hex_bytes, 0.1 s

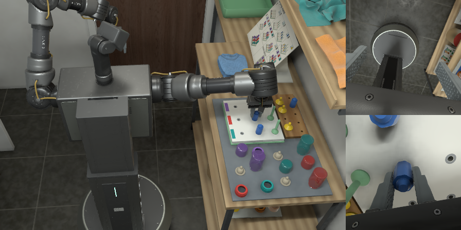R 434 1390 1184, 1 100 0, -100 1 -8, 29. L -261 1172 1384, 0 100 0, 100 0 9, 110. Base. Camera 1458, 2 76 64, 100 -2 0

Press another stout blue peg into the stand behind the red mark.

80080080080080080095D800800800800800800000800800800
